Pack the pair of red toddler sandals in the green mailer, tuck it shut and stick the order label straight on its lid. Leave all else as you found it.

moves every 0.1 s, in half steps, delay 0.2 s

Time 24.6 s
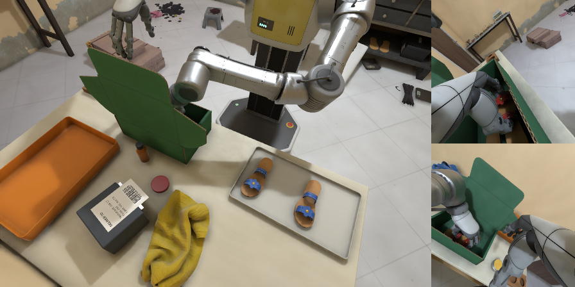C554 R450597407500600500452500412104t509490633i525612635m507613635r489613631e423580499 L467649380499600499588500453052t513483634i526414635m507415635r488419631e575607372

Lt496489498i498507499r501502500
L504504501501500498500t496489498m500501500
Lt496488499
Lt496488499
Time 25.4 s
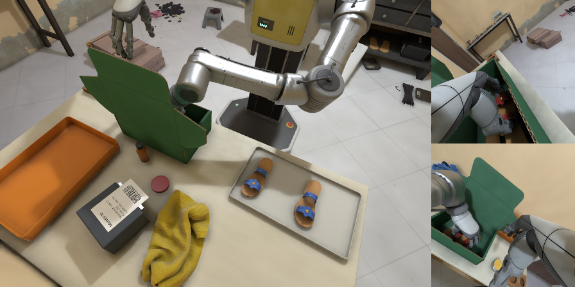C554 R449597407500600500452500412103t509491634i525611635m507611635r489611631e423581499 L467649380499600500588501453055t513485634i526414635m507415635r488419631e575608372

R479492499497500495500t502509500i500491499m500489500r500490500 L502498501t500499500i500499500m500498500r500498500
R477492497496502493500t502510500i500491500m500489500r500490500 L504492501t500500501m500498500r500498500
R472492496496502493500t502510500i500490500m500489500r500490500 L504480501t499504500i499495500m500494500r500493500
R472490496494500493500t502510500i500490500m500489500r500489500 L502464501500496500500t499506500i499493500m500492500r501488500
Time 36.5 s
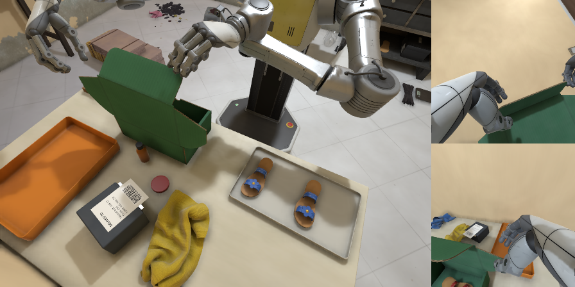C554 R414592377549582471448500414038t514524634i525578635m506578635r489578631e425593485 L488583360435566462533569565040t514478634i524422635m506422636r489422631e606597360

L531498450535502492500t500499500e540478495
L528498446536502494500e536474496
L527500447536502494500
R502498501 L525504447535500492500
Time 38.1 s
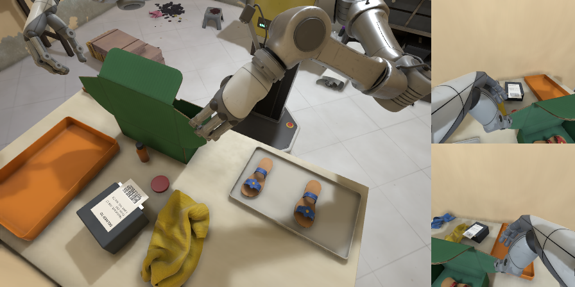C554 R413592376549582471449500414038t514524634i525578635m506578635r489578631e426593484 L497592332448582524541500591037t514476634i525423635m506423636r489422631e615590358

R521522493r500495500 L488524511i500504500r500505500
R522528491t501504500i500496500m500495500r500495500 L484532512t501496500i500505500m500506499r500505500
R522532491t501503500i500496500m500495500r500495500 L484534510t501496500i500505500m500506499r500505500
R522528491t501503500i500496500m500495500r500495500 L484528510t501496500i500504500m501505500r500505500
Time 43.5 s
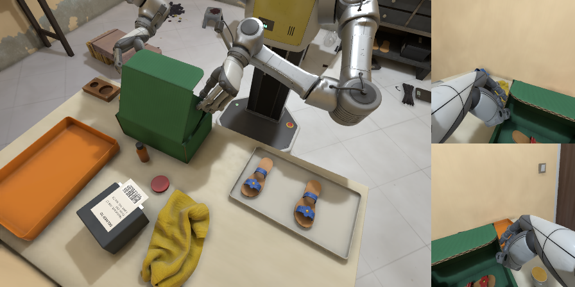C554 R444617393518565426410480461012t517538633i524574637m506560634r489558631e424605520 L495617367429565474482520596012t517461633i524426636m506440635r488441631e600615364

R512536506493494504500t500509497 L503536514492506502500t500491497e513518503
R512534506495494503500t500509497 L502534510494506501500t500491497e513514503
R509532504495494503500t500509497i500486497 L500532508495506503500t500491497e511516504
R509524502497496503500t500508497 L500526508496506501500t500491497
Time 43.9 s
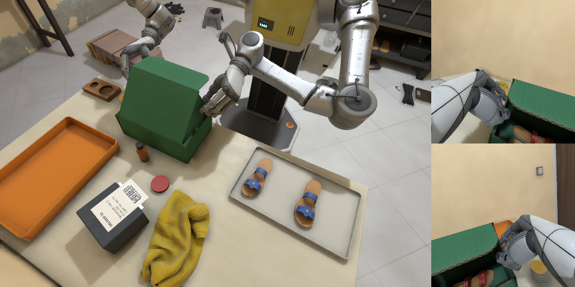C554 R445624396516560422411474462012t517538633i524573636m506559634r489558631e425611525 L496624369426560469481526595012t517462633i524426636m506440635r488441631e602620366

R509518502t500509498i500487497 L499518506498506499500t500491497
Rt500508498m500498500 Lt500491497
Rt500508498i500488497m500499500 Lt500491497
Rt500506498i500489497 Lt500491497
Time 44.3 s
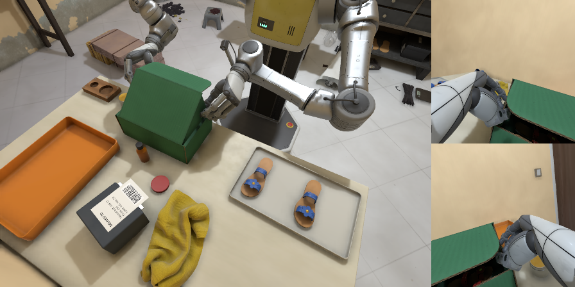C554 R445628397515558420412472463012t516537634i524573637m506559634r489558631e427615527 L497628370425558467481529594013t517462633i524426636m506440635r488441631e603622366

Rt500504499i500490498 Lt500490497
R505502497t500503499i500491498m500501500 Lt500491497i500513497m500502499
R505500497t499499499i501494498m500505500r500505500 L497500503t499502500i500504499m500491501r500490502
R503496497t499493500i501500499m500510501r500510500 L499494502503506497500t496522502i501486501m500478503r500475503
R503488495504496499500t498489500i501504499m500516501r500514500 L498486500505506497500t494535501i501475500m500465502r500462500
R501478496506496499500t498489501i501505500m500514501 L499478496505504497500t495533500i501473499m500473500r500472499
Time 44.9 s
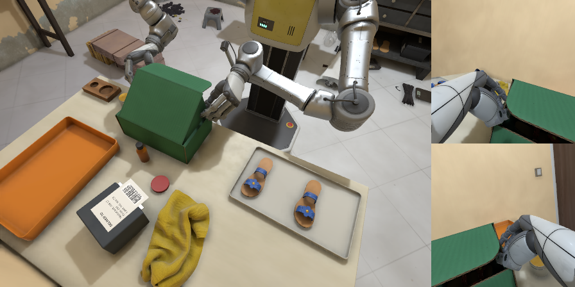C554 R445628397516558420412472462014t516536634i524573636m506560634r489559631e426614527 L497628370425558467481529594014t516463633i524426636m506439635r488439632e603622366

R497474497508498498500t499493500i500504499r500510500 L502472491507502496500t497519498i500483498m500482498
R493470497509500496500 L504468491509502496500i500494499m500490498r500493499
R494468501509500496500 L510468498509500494500e500474492
R498468509507498496500i500499500r500502500 L518468506507500494500i500501500e502474491
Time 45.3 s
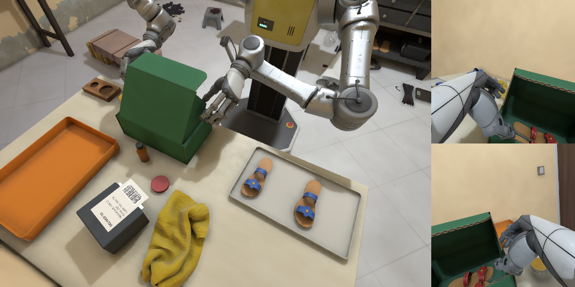C554 R445624396518561423412475460037t514524634i525578636m506577636r489574631e425610525 L496624369426561472484525596080t511498634i525399636m506404636r488403632e603619365

R497474523504496499500 L529472512506506492500e518478490
R493482532499494504500 L538478512506512488500e532478488
R482486529492492508500 L541480501507518484500e552468484
R472494521486488511500 L540480487508524480500
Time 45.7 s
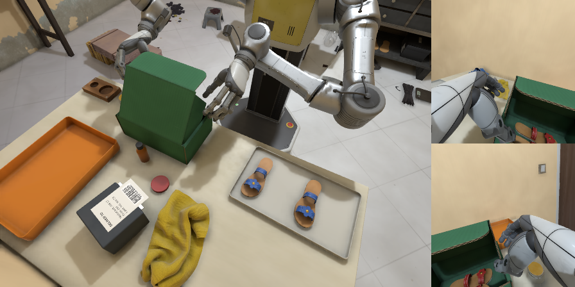C554 R444618399520564426412479457038t514523634i525577635m506577636r489578631e424600529 L500618370429567478488519597085t510500633i525398635m506398635r488398632e607613363

R470502505485486514500 L536476479507526476500
R477506489487488513500 L531468476507526476500
R483508479487490513500 L514450472503522477500
R490512474488490511500 L497428470498516476500
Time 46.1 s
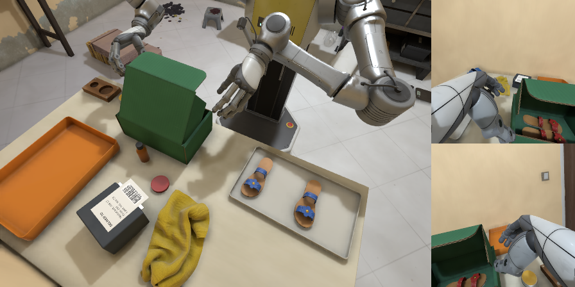C554 R438617402521560423418468453038t514523634i525577635m506577636r489578631e426597537 L508614368437577492506515599085t510500633i525398635m506398635r488398632e617605360

R492514473490492509500 L478416474494512475500e468404495
R494512473493494506500 L461414484492510475500
R496510476497498503500 L441420503492510475500
R499510480 L426432519490510476500
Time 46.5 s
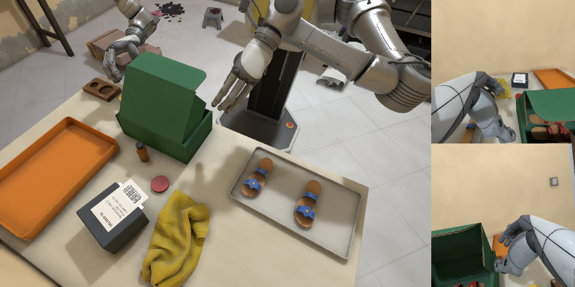C554 R435620395523555419425457450038t514523634i525577635m506577636r489578631e426605534 L506599362454589499523513596085t510500633i525398635m506398635r488398632e614583358

R500506484 L418444527491510478500
R502502491 L419456531491510479500
R503500497 L425474532491510479500e407452540
L429492531492508481500e415462542
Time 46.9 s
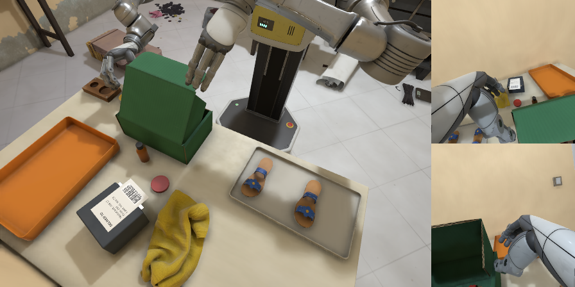C554 R434623391523554419426456450038t514523634i525577635m506577636r489579631e426608530 L490585366471596497533513593085t510500633i525398635m506398635r488398632e592568364

L431502529494508485500
L431508528494508485500
L435510528492506485500
L440508526493506487500
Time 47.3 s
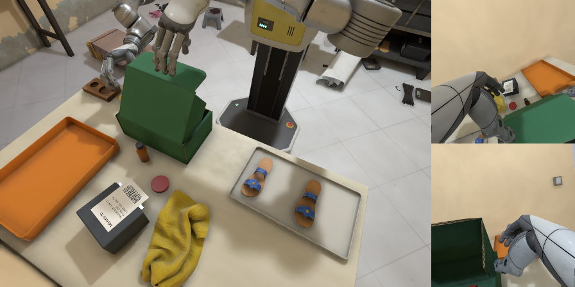C554 R434623391523554419425456450038t514523634i525577635m506577636r489579631e426609530 L475584372485599494541511590085t510500633i525398635m506398635r488398632e574561374

L456506521496504491500
L474504512497502495500
L491502506
L500500502
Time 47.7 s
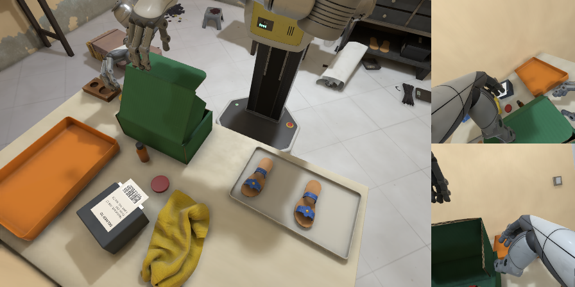C554 R434623391523554419425456450038t514523634i525577635m506577636r489579631e426609530 L463586377495600491546510588085t510500633i525398635m506398635r488398632e562559383

hold
hold
hold
hold
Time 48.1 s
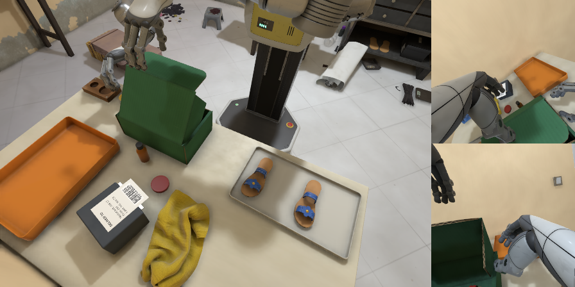C554 R434623391523554419426456450038t514523634i525577635m506577636r489579631e426609530 L462586377495599491546510588085t510500633i525398635m506398635r488398632e562559383

R504502499 L505508503500502500500
R508508498e505526495 L506520507502502500500
R512516497e510546491 L509538510506502499500
R511522495500502500500e513556493 L509550514507502496500
R511520495e512548491 L511554512505500497500
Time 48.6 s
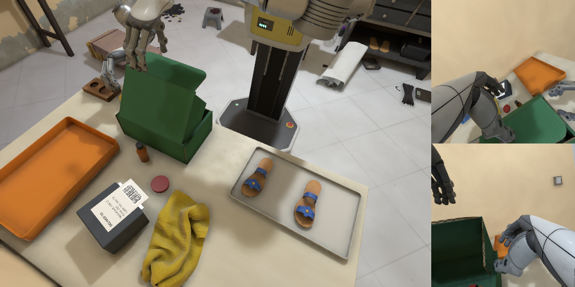C554 R435624390523554419426456450038t514523634i525577635m506577636r489579631e426611529 L463588378495600491547510588085t510500633i525398635m506398635r488398632e562560382

R508512498e510534491 L511552512505500497500
R506508499t500499501e507522494 L509548510
R504506499t499497501e503512495 L506546507504500499500
R504506499t499495501e501508498 L505544505
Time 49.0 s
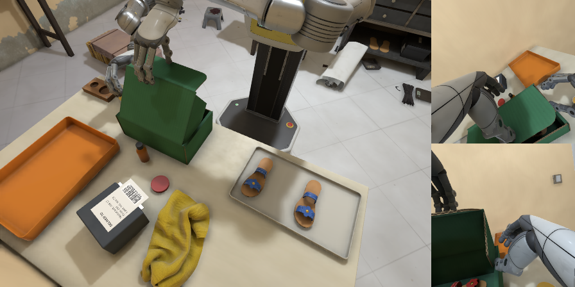C554 R436627390522554419425456450034t515527633i525577635m506577636r489579631e429620529 L464600381498600496548505588085t510500633i525398635m506398635r488398632e563567380

R503506497t499493501e501506496 L505544503
Re501506496 L502544500496500501500t500499501
Rt498491502 L499544494495500503500
Rt498490502 L495542487
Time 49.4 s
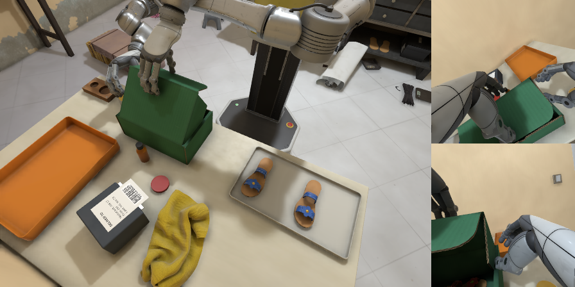C554 R436628390522554419425456450032t515529633i525577635m506577636r489579631e429621528 L465611382498600497548503588086t510501633i525398635m506398635r488398632e563574378

Rt498489502 L494540481500500500500
Rt498488501 L491538479503500497500t500498500i500501500m500501500e495514503
Rt498487501 L494536481t500492501i500504500m500502500r500504500e495512503
Rt498486501 L500532492498500500500t501490501r500505500e496522501
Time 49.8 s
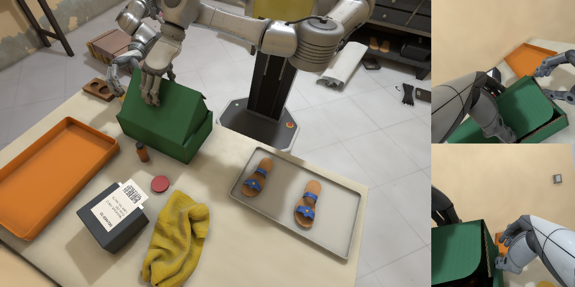C554 R436628390522554419425456450033t515528634i525577635m506577636r489579631e429621528 L463620379498600496548505588089t510503634i525398635m506398635r488398632e563579378

Rt498486501 L505530503493500504500t501489502e501522498
Rt497485502 L508526508493500506500t500491501m500503501r500500499
Rt497484502 L508522508495502503500t500493501
Lt500494500r500501500
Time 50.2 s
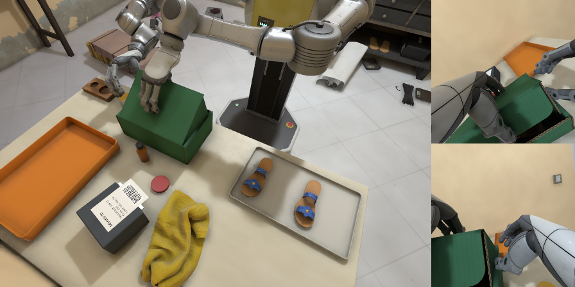C554 R436628390522554419425456450033t515528633i525577635m506577636r489578631e429621528 L463625378495599491548510587086t510501634i525400635m506398634r488402632e564582377

Rt497483501 Lt500495500i500504501
Rt497482501 Lt500495500m500505500r500502500
Rt497481501 Lt500495501m500504501
R504508499 Lt500496501i500503501m500503501r500501500
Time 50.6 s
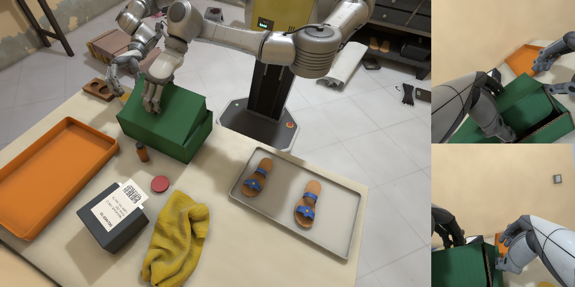C554 R436628390522554419425456450034t515527634i525577635m506577636r489579631e429621528 L463626379493599488548514587086t510500634i525399635m506397635r488402631e564582377

Rt497480501 L504508501505500497500t500498500i500501500m500501500r500499500
L505508503507498496500t500499500i500499500m500499500
Rt497479500 L505508503511498493500t500499500r500499500
Rt496478500 L507508504513500493500t500499500i500500501m500500501r500499500
L510508506515500492500i500499500m500500501r500499500
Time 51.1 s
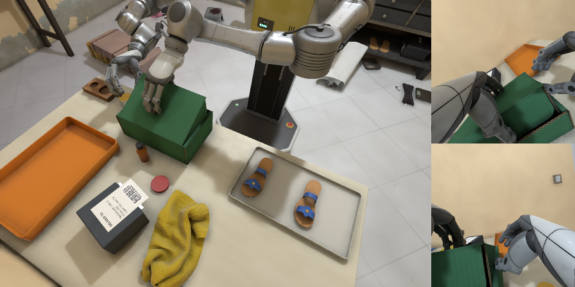C554 R436628390522554419425456451034t515527634i525577635m506577636r489579631e429621528 L463626379493599489547513587090t510503634i525397635m506395634r488401631e564582377

Rt496478501 L510508506516500490500t500501500i500498500m500499500r500497500
Rt496477501 L507510504516500490500m499499500
L505512505516498490500i499499500
L505514505517498492500r500499500
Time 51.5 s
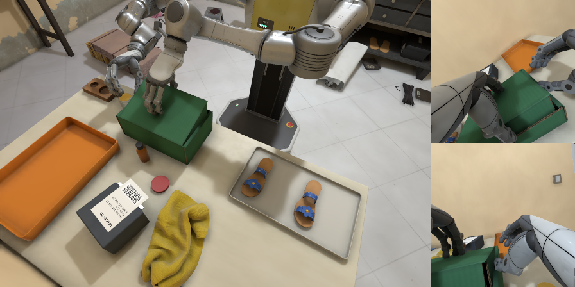C554 R436627389522553418425456451035t515526633i525577635m506577636r489579631e429621528 L465627381499600498548502588095t510504633i526394635m507391634r488399631e564582377

Rt496477500 L505514503515500492500m498502501
Rt496476500 L505512503m498504501
L505510503505500497500
Lm499506502
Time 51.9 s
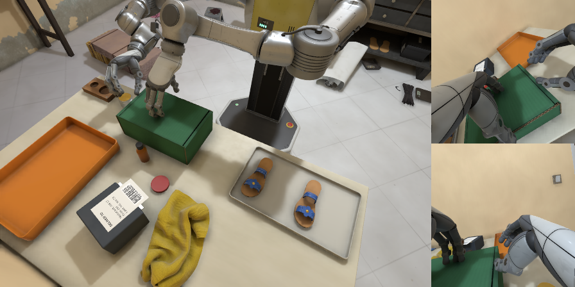C554 R436627389522553418425456451036t514525634i525577635m506577636r489579631e429621528 L465629382503600506548493588098t510505633i525393635m507388634r488397631e563583378

Lm499508502
hold
Lm499509502
R506508501t498486501m500498499r500498500 Lt500497501i500504501r500502500
R506502501t500498501i500496501m500494500r500495500 L504502501t501493501i500508501m500510502r500506500
R504492501t501504501i500493501m500495500r500495500 L504492501t502491500i500510500m500512501r500509500
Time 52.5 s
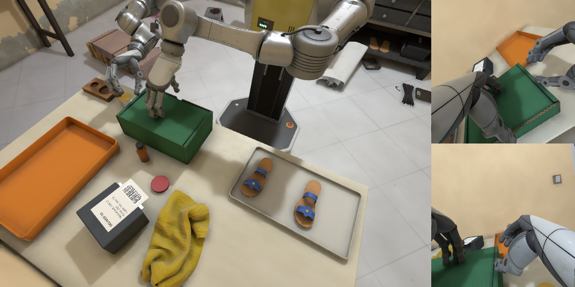C554 R436627389522553418425456451036t514525634i525577635m506577635r489578631e429621528 L465629382504600506548493587097t510504634i525394635m506388634r488398631e563584378

R502474501502498501500t501507501i500496500m500495500r500495500 L505476497t502490500i500511500m500514501r500511500
R499456506506496501500t501504500i500495500m500496500r500495500 L504462491502500501500t502491500i500510500m500512501r500511500
R495450514512492499500i500498500m500499500 L503460479495502505500t502491500i500510500m500511500r500511500
R490454519518486498500t500504499i500495499m500499500 L502468467491504506500t502490500i500511500m500511500r500511500
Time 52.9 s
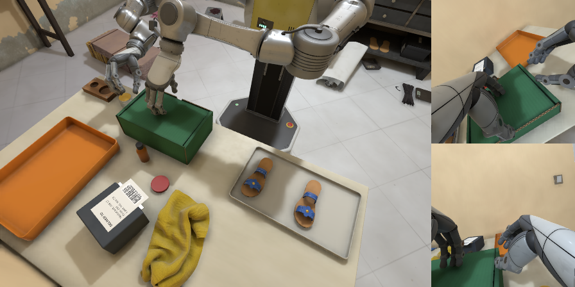C554 R436623390523556420426457448024t515530634i525571636m506570635r489572631e427615528 L465625381504600508548491587071t511493634i524408636m506403635r488410631e563581377

R485460522524482496500t500501500i500499500m500499500 L502480454490504509500t502490500i500511500m500511500r500511500e512488491
R477466526526482496500t500501500i500498500 L500490449488506509500t502490500i500511500m500511500r500511500
R473466527526480496500t500506498i499496499m500497499 L500494447486506509500t502490500m500511500r500505500
R471466527528480496500t500501500i500501500m500499500 L499496445486506511500t502490500i500505500m500511500r500503500
